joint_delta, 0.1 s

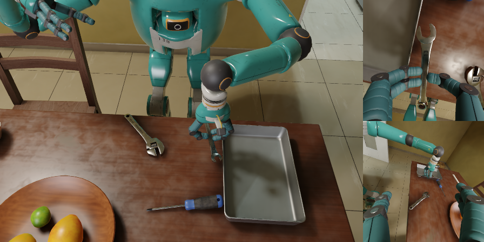R joints 54 67 28 115 -60 87 -134, 437 -230 325, 24 86 -44, 93 -7 36, 126, tips 0 -75 146, 12 74 147, -12 74 147. L joints 102 48 -56 82 -100 101 -23, 589 133 75, -1 2 -100, 22 -98 -2, 7, tips 0 14 129, 12 -10 131, -12 -10 131. Torso joints 356. Camera 1101 83 754, -64 -4 -77, -6 100 0

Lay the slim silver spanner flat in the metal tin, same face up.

R499500500500500500500500 L494543507489511500539493t500494497i500505497m500505497
